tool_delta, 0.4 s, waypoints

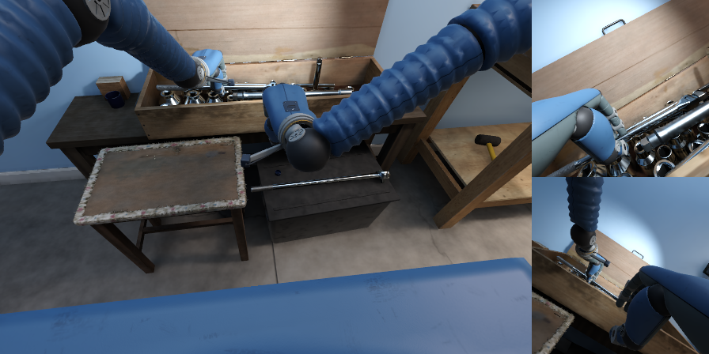R 22 488 594, -6 84 54, -10 -54 83, 50, tips 26 37 198, 37 112 200, 7 113 200, -22 114 193. L -177 552 901, 7 91 42, 1 42 -91, 10, tips 27 -55 198, 37 -91 200, 7 -91 199, -22 -91 193. Camera 1238, 0 78 62, 100 0 0

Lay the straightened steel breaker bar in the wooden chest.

R500500499500500500501t500500500i500500500m500500500 L499505510500500500490t501465487i499523491m501507497r501504498
